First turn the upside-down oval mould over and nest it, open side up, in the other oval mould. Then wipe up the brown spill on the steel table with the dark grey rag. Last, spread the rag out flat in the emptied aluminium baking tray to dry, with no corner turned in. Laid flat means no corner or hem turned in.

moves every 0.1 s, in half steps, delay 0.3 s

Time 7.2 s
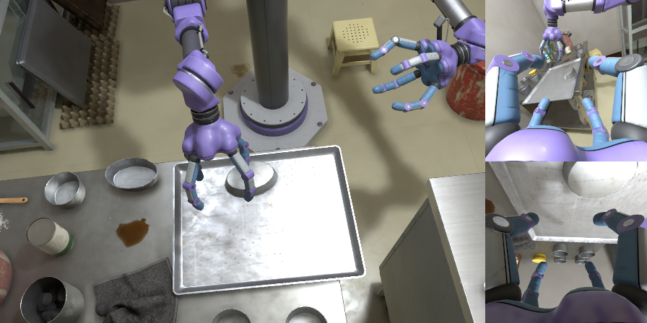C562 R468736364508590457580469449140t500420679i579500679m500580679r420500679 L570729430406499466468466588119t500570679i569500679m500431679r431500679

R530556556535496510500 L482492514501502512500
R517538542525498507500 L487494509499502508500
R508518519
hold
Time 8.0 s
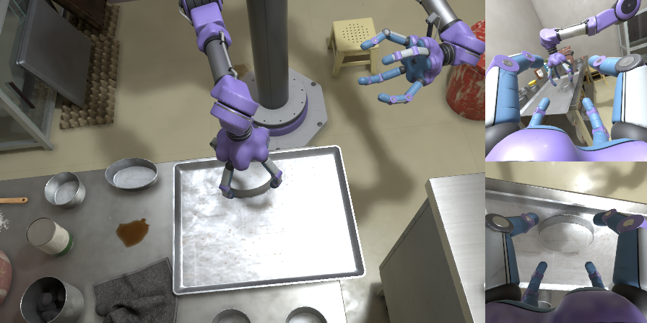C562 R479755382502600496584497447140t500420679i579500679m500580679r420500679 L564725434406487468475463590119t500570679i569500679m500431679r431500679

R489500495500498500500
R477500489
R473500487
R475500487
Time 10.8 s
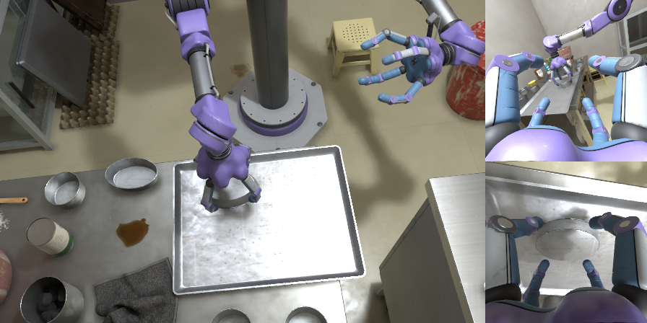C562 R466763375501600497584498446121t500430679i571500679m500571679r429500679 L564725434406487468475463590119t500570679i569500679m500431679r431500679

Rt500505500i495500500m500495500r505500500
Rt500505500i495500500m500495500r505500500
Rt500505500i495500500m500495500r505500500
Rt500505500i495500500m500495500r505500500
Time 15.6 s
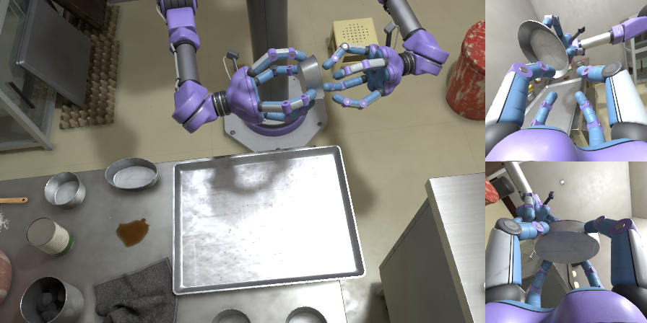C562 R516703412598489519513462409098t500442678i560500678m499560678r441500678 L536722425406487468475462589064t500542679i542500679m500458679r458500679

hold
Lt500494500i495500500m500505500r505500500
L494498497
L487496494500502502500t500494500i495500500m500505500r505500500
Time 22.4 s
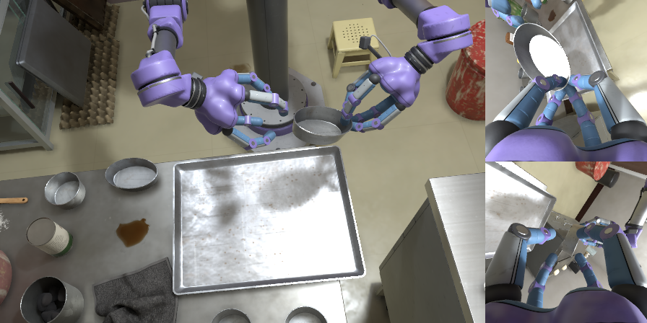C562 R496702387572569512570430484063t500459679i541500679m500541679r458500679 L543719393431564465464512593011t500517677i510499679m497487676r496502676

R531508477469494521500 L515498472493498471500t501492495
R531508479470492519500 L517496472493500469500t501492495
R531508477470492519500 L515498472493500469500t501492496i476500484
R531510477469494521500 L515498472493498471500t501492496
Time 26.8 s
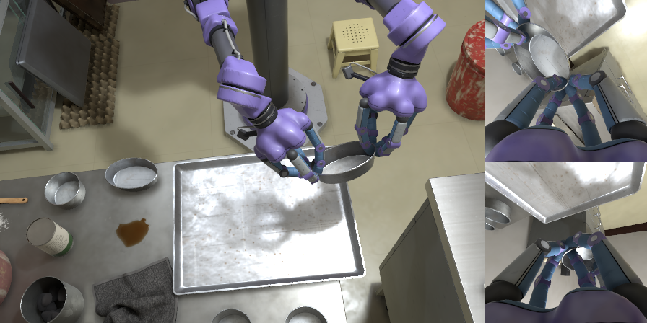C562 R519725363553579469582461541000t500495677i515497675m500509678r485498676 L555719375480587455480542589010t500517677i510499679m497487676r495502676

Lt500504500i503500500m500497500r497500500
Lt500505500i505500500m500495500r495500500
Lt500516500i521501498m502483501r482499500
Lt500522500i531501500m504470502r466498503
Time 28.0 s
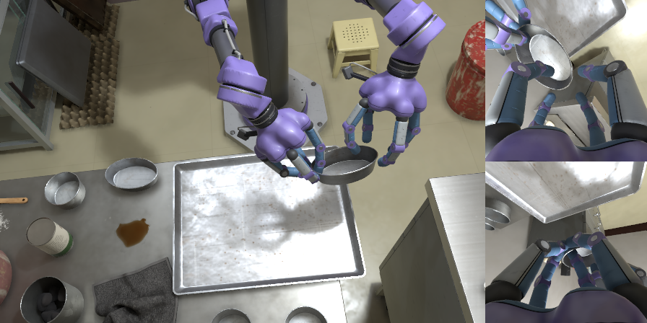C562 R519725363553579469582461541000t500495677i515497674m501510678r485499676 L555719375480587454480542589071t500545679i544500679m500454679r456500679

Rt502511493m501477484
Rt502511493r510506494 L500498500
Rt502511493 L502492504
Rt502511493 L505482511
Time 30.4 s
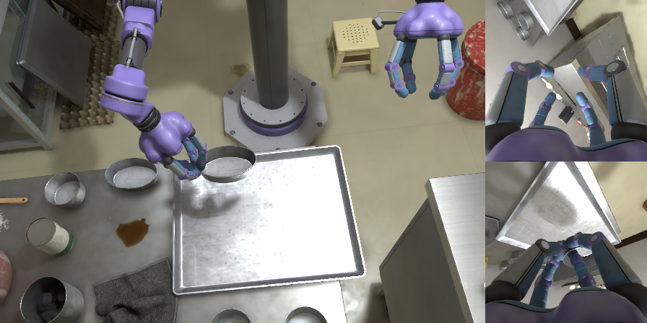C562 R446736376538591484592464514000t500495677i515497674m501510678r485500677 L581704402497571429475568569070t500544679i544500679m500455679r455500679

R395516518511508505500t503509494m500474481
R395518518511506505500t503509494
R395518516511506505500t504509494
R398518515511506505500t504509494
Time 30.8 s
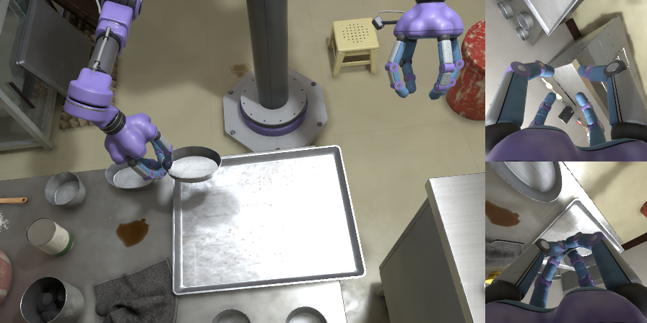C562 R423740380534594491594466506000t500495677i515497674m501510678r484500677 L581704402497571429475568569070t500544679i544500679m500455679r455500679

R404518515509506505500t504509494
R412518514508504503500t504509494m500473481
R420520513t504509494
R428522512t504509494
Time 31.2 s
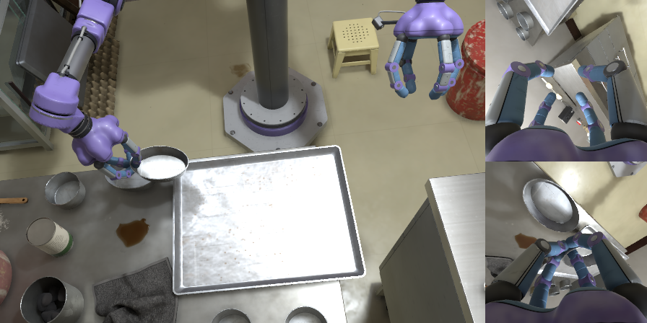C562 R401744383531595497595469499000t500495676i515497674m501510678r484500677 L581704402497571429475568569070t500544679i544500679m500455679r455500679

R438522513500502502500t504509494
R449518510t504509494
R463512506t503509494
R477506503t503509494
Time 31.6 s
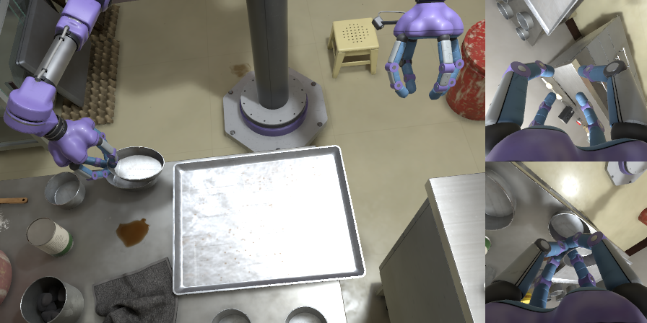C562 R384748386530595499595470497000t500495676i515497674m501510678r484499677 L581704402497571429475568569070t500544679i544500679m500455679r455500679

R490504501t503509494
Rt503509494m500473480
Rt503509494
Rt503509494
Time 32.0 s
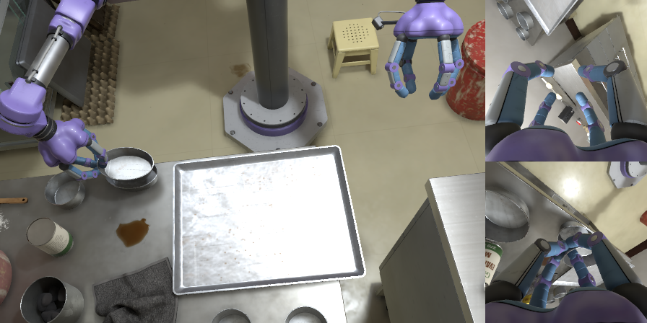C562 R377751388530595499595470497000t500495676i515497674m501510678r484499677 L581704402497571429475568569070t500544679i544500679m500455679r455500679

Rt503509494
R500508500498498498500t503509494
R502516502498498496500t503509494
R502524502498498496500t503509494
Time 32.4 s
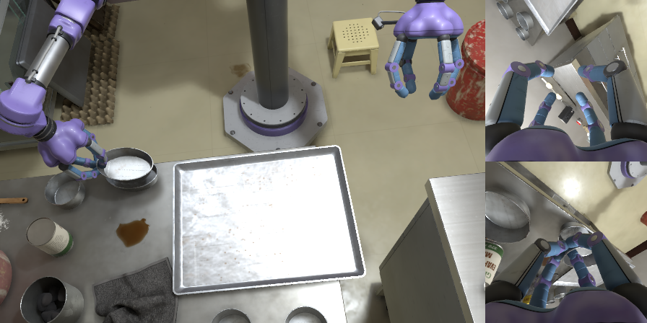C562 R377751388530596499595470497000t500495676i515497674m501510678r484499677 L581704402497571429475568569070t500544679i544500679m500455679r455500679

R502526502498498496500t503509494
R502526500498498500500t503509495
R500522500500500502500t503509495
R500518500500500504500t503509494
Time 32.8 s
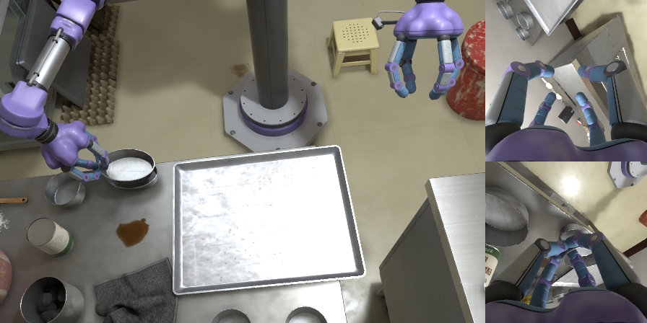C562 R377755388532595499595468498000t500495676i515497674m501510678r484499677 L581704402497571429475568569070t500544679i544500679m500455679r455500679

R500514500500500504500t503509494
R500510500t503509494
R500506500500500502500t503509494
Rt503509494
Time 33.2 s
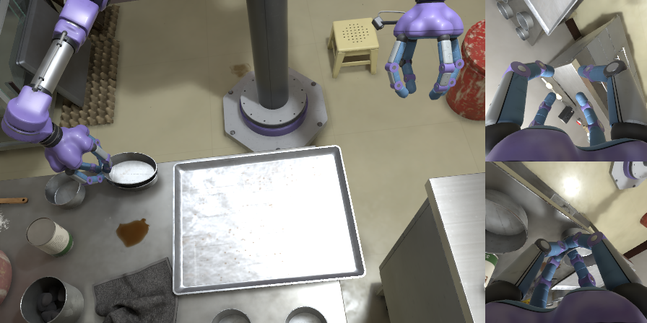C562 R377759388531595498595469499000t500495677i515497674m501510678r484499677 L581704402497571429475568569070t500544679i544500679m500455679r455500679

Rt503509494
Rt503509494
Rt503509494
Rt503507496i491502495m500479486r504504498
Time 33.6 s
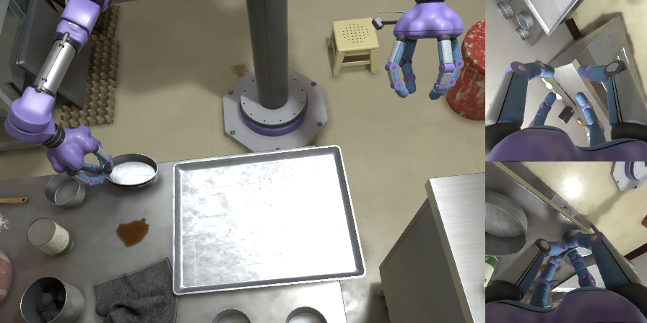C562 R377761388530595498595470499000t500495676i515497674m501510678r484499677 L581704402497571429475568569070t500544679i544500679m500455679r455500679

Rt501502499i497501499m500492496r501502500
Rt500499500i501500500m500501500r499500500
Rt500497500i503500500m500503500r497501500
Rt500495499i505500499m500504499r495501499
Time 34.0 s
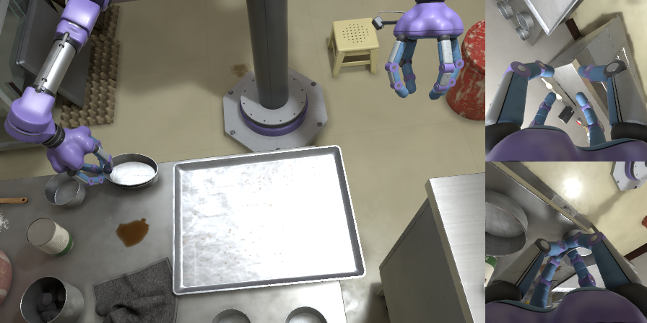C562 R377761388530596498596470499000t500495677i515497674m501510678r484499677 L581704402497571429475568569070t500544679i544500679m500455679r455500679

Rt500480501i518502502m499520499r483501501
Rt500467503i531503504m499532500r470501502
Rt500460503i540503504m499535501r466500502
Rt500466501i541502502m500538501r462500501
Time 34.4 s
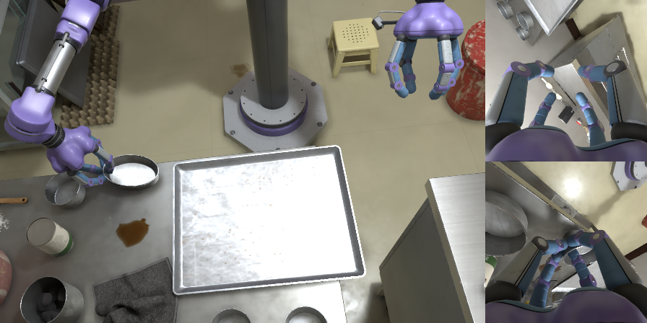C562 R377760388530595498595470499005t500490676i520496674m501514678r480499676 L581704402497571429475568569070t500544679i544500679m500455679r455500679

Rt500468500i541501500m500538500r460500500
Rt500463499i539500500m500539500r460500500
Rt500472499i524500499r476500499
Ri508500499r492500499
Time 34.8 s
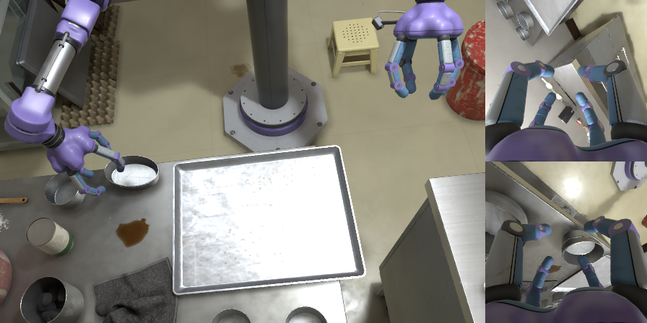C562 R377760388530595498595470499094t500443680i566500679m500557679r438500679 L581704402497571429475568569070t500544679i544500679m500455679r455500679

Ri496500499
Ri495500500
hold
hold
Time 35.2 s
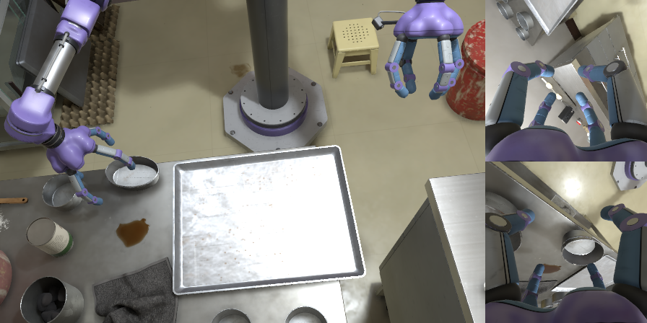C562 R377760388530595498595470499158t500411679i594500679m500589679r410500679 L581704402497571429475568569070t500544679i544500679m500455679r455500679

R500498500
hold
R496492500
R494484499
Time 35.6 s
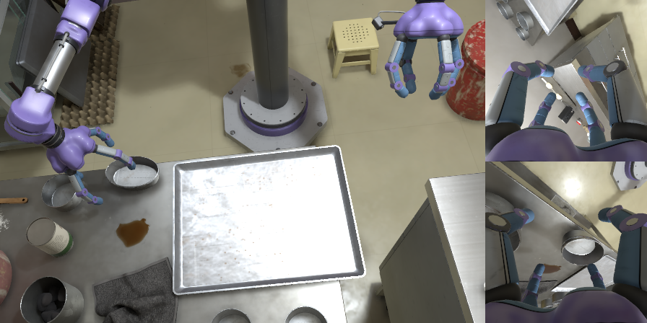C562 R377760388530595498595470499159t500410679i590500679m500590679r410500679 L581704402497571429475568569070t500544679i544500679m500455679r455500679

R490466499
R490456497500504498500
R497456488501510492500
R509464477502520486500
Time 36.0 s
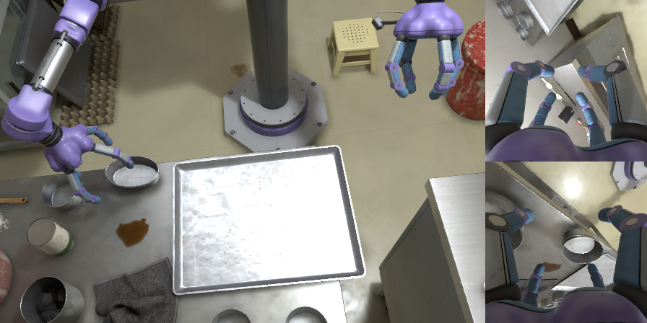C562 R376758388530595498595470499159t500410679i590500679m500590679r410500679 L581704402497571429475568569070t500544679i544500679m500455679r455500679

R520476466500530480500
R531484457499536476500
R538488452499540472500
R540488450499542472500
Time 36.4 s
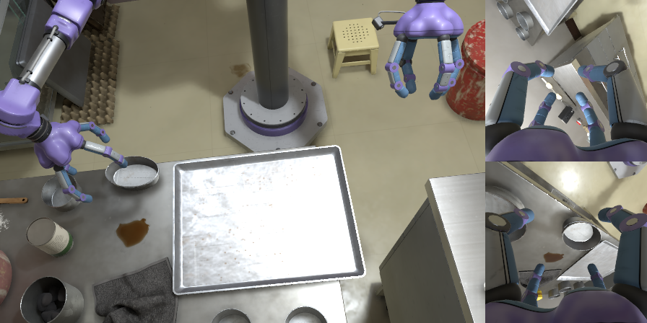C562 R377749384536593495593464489159t500410679i590500679m500590679r410500679 L581704402497571429475568569070t500544679i544500679m500455679r455500679

R540490450499542472500
R540490450499542472500
R538490450499542472500
R537490454499540474500
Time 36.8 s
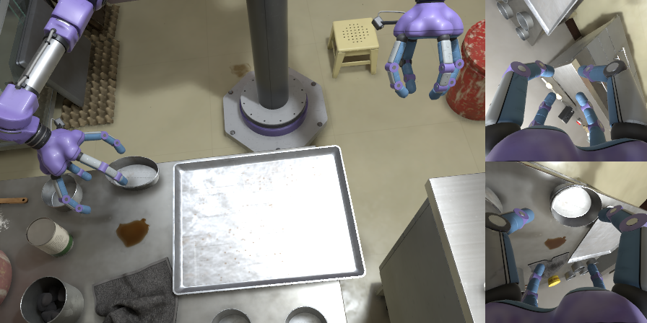C562 R385746374550584482576447463159t500410679i590500679m500590679r410500679 L581704402497571429475568569070t500544679i544500679m500455679r455500679

R538492452497540473500
R540494452497542472500
R540498452499542472500
R540500452499542472500
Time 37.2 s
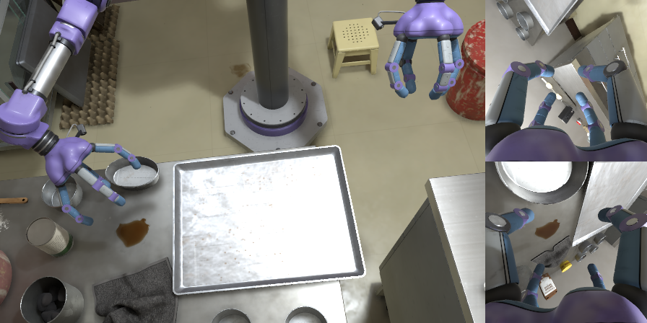C562 R394743362559573465549434444159t500410679i590500679m500590679r410500679 L581704402497571429475568569070t500544679i544500679m500455679r455500679

R538500452497542473500
R537502454497542473500
R538504452497542472500
R540508452499542472500
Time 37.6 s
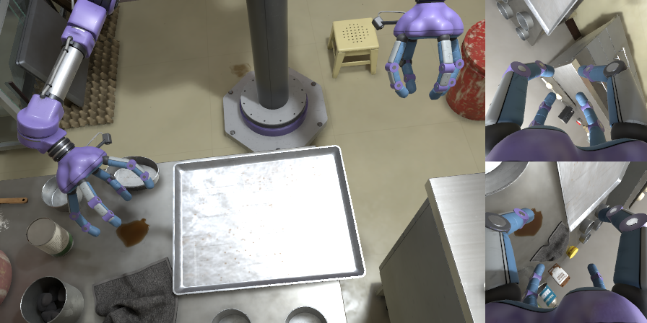C562 R403742351559561447515427434159t500410679i590500679m500590679r410500679 L581704402497571429475568569070t500544679i544500679m500455679r455500679

R540508452499544474500
R540508452499544474500
R540510452497542473500
R540510450497542473500
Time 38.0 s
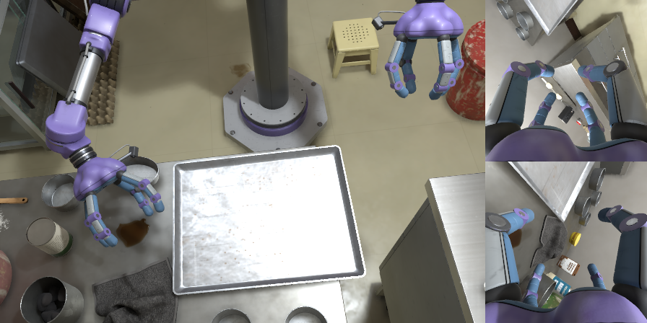C562 R410743340551549429479427435159t500410679i590500679m500590679r410500679 L581704402497571429475568569070t500544679i544500679m500455679r455500679

R540510450499542474500
R540510452499542474500
R535508456499538476500
R530508463500534480500
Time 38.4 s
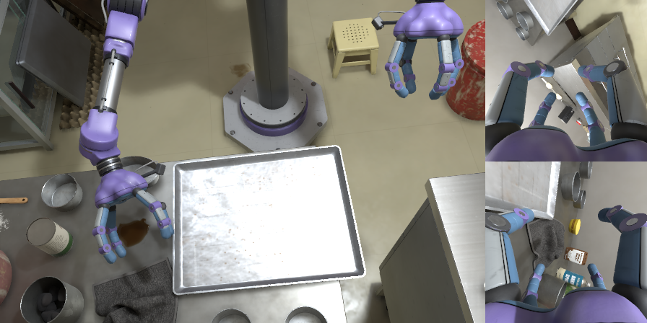C562 R417744331538541417450433445159t500410679i590500679m500590679r410500679 L581704402497571429475568569070t500544679i544500679m500455679r455500679

R521504472500524486500
R516502484499514492500
hold
R502502498500502500500
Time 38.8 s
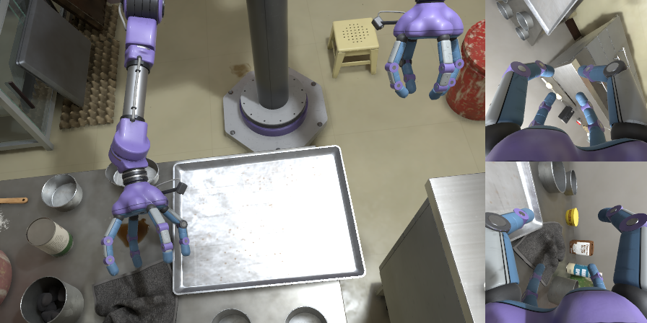C562 R423746321520535409425445462160t500410679i590500679m500590679r410500679 L581704402497571430475568569070t500544679i544500679m500455679r455500679

hold
hold
R504510496
R504522496498502500500
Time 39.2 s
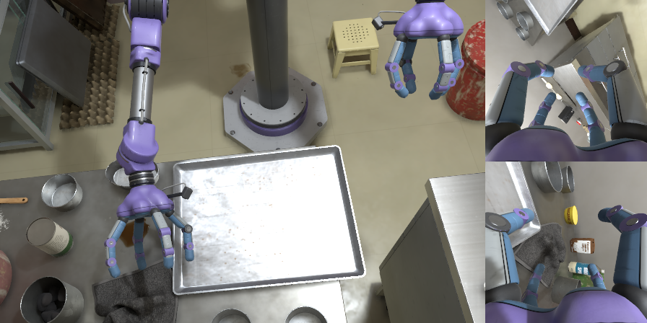C562 R425746319516534407421448468160t500410679i590500679m500590679r410500679 L581704402497571429475568569070t500544679i544500679m500455679r455500679

R504526496496502500500
R502524498
R502520496498502500500
R504520496
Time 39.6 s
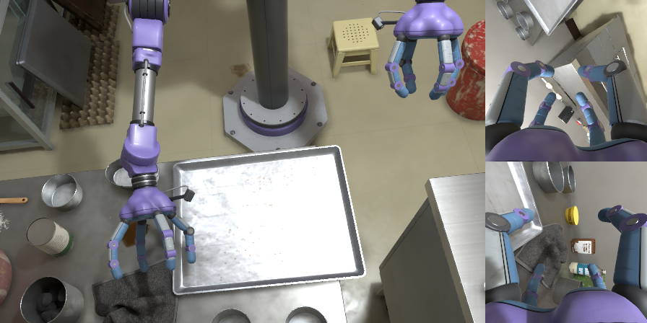C562 R426749318515533407421448469160t500410679i590500679m500590679r410500679 L581704402497571429475568569070t500544679i544500679m500455679r455500679

R504516498498502500500
R500510498
R500508500
R500504502
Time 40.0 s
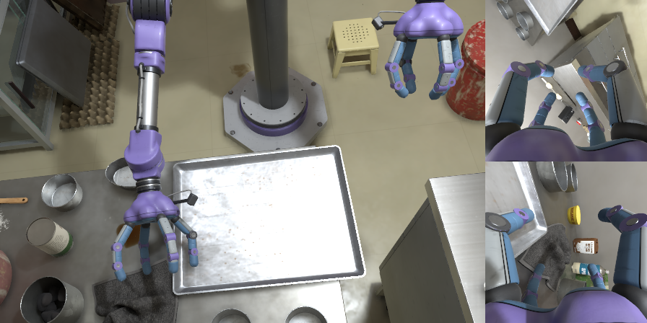C562 R426753318514532406420448470160t500410679i590500679m500590679r410500679 L581704402497571429475568569070t500544679i544500679m500455679r455500679

R499504506502498500500r497499500
R499504510
R498502514504500500500r495498500
R498502518506500499500r495497499
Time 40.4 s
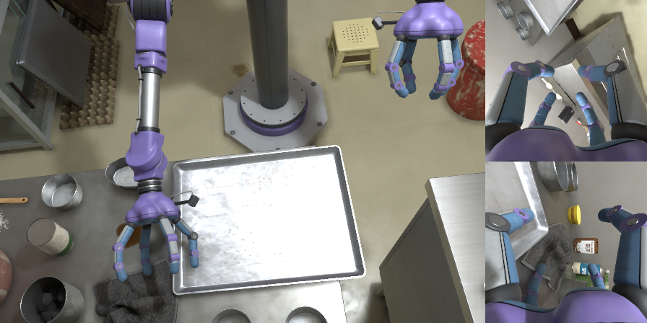C562 R427754318514531406420447471160t500410679i590500679m500590679r413501679 L581704402497571429475568569070t500544679i544500679m500455679r455500679

R496502522506500499500r494497499
R496502522506500501500r494497499
R497502526506498501500r493497499
R494502532508498499500r493497499
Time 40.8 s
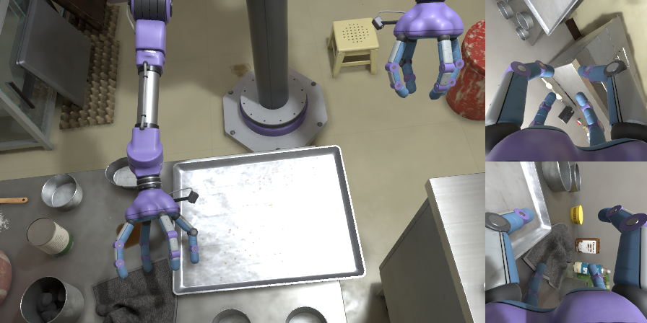C562 R426754320515534407421448468160t500410679i590500679m500590679r413501679 L581704402497571429475568569070t500544679i544500679m500455679r455500679

R494504538510498499500r493497499
R493504543512498501500r492496499
R493504547512498501500
R492506549512500501500
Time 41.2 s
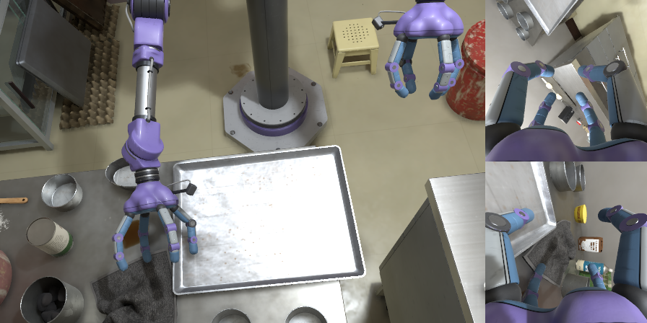C562 R426754326515539409422449465160t500410679i590500679m500590679r412501679 L581704402497571429475568569070t500544679i544500679m500455679r455500679

R493506545512500501500r492497498
R494506534510498501500
R496506522506498499500
R499506512r492496499
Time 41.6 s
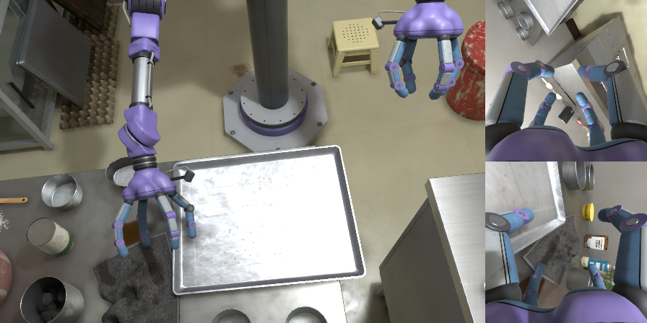C562 R424754334515545412423450461160t500410679i590500679m500590679r411500679 L581704402497571429475568569070t500544679i544500679m500455679r455500679

R499506506502500498500
hold
hold
hold
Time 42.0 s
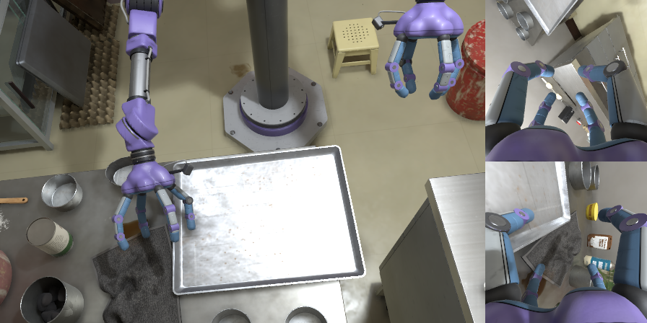C562 R424755339516549414424451458159t500410679i590500679m500590679r411501679 L581704402497571429475568569070t500544679i544500679m500455679r455500679

R500494502504500498500t500510500i491500500m500491500r507498500
R498482500506500501500t500512500i488500500m500488500r511499500
R489474493509498505500t500510500i488500500m500488500r512500500
R476474485511494507500t500505500i488500500m500488500r512501500
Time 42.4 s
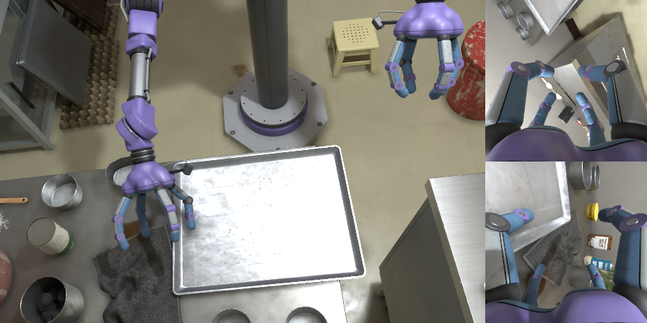C562 R424755339516550415424451457159t500411679i589500679m500590679r411500679 L581704402497571429475568569070t500544679i544500679m500455679r455500679

R458484477513492510500t500503500i488500500m500488500r512501500
R445500474513490513500t500504500i488500500m500488500r512500500
R439504469513488513500t500507500i488500500m500488500r512500500
R441506469513488513500t500511500i488500500m500488500r512500500
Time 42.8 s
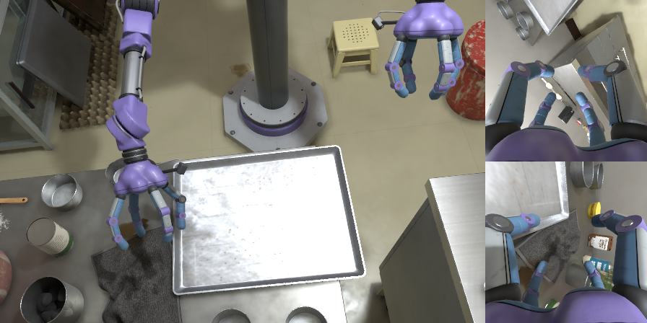C562 R420750338516557419427451451131t500423679i574500679m500574679r425500679 L581704402497571429475568569070t500544679i544500679m500455679r455500679

R445506472511490511500t500512500i495500500m500495500r505500500
R454506479511492511500t500512500i495500500m500495500r505500500
R468502484507494507500t500501500i496500500m500496500r504500500
R481500490506498505500t500505499i487500498m500487498r513500498
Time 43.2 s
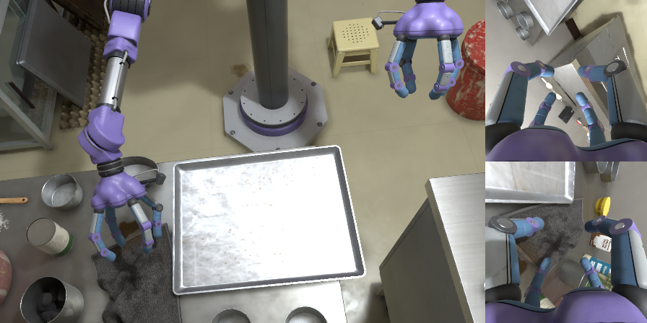C562 R408752331517565426437449441106t500433679i559500679m500559679r440500679 L581704402497571429475568569070t500544679i544500679m500455679r455500679

R490502497t500503499i497500499m500497499r503500499
R498500500500500502500t500511499i491500498m500491498r509500498
Rt500502501i505500501m500505501r496500501
hold
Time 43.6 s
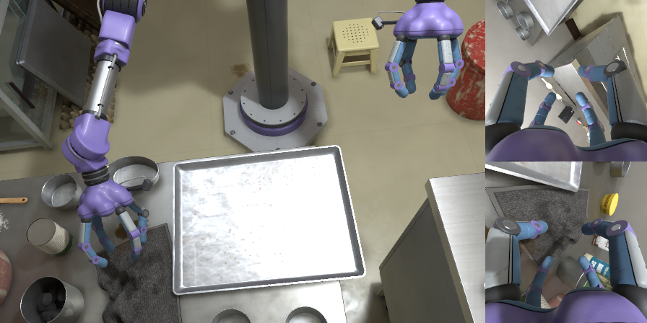C562 R401752329517569430442450436090t500441678i551500678m500551678r448500678 L581704402497571429475568569070t500544679i544500679m500455679r455500679

hold
R500506500t500499500
R500512500
R502520500502498500500i501500500m500501500r499500500
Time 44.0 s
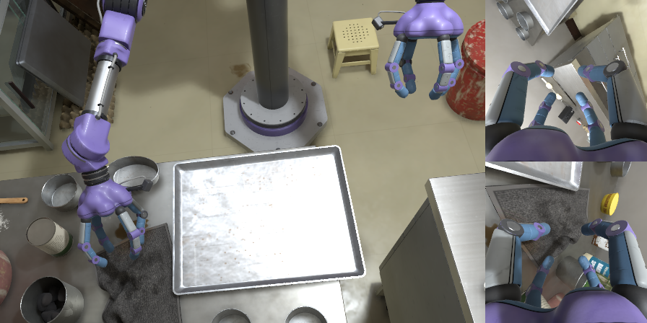C562 R401753329516569430442449436089t500445679i554500679m500554679r446500679 L581704402497571429475568569070t500544679i544500679m500455679r455500679

R502528500
R504536502502496500500
R503540506502496500500
R502534516506500501500
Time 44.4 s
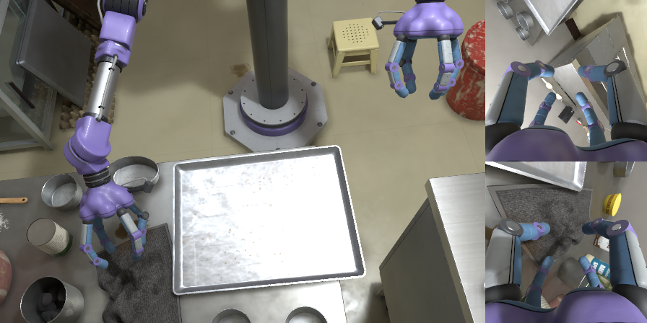C562 R401755329517570430442449436091t500444679i555500679m500555679r445500679 L581704402497571429475568569070t500544679i544500679m500455679r455500679

R498526532512502503500
R494516550516504504500
R493510562520504504500
R492510568522506504500
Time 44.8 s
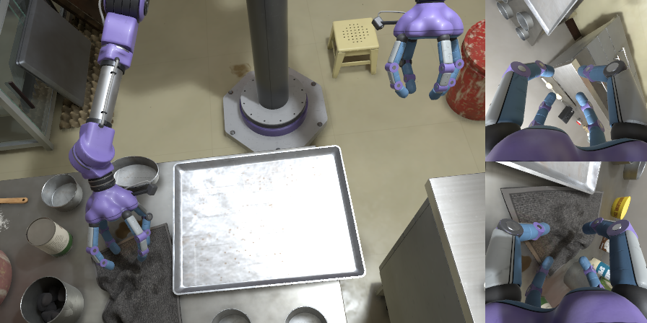C562 R402763331517572433443452433091t500445679i556500679m500556679r445500679 L581704402497571429475568569070t500544679i544500679m500455679r455500679

R491508561522506504500t500497501r498498501
R487506529512506503500t500496501r497498501
R485506492500506500500
R481506474494506499500t500496501
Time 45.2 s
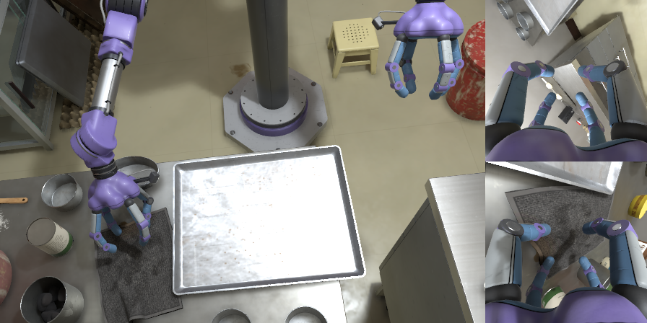C562 R401764342513580441442458430089t500447678i556500679m500556679r446501678 L581704402497571429475568569070t500544679i544500679m500455679r455500679

R476506477494508499500r496499501
R471508507506508501500
R466510530514508504500
R472508517506508503500r495500501
